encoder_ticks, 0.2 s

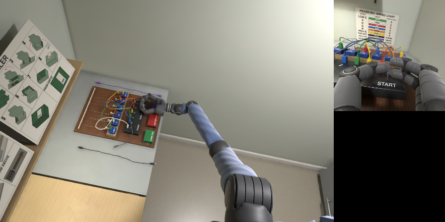R joints -6 38 49 43 -58 31 84, 550 -972 76, 100 -1 -6, -1 -100 10, 4, tips 0 -14 159, 15 11 160, -15 13 160. Torso joints 934. Base. Camera 391 41 1557, -1 -56 -83, -98 -16 12
1979,2479,2600,2542,1390,2404,3004,4,0,-14,159,15,11,160,-15,13,160,934,0,0,2048

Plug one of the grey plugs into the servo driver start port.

1980,2479,2599,2541,1390,2404,3004,0,0,-8,155,15,7,158,-15,8,158,934,0,0,2048
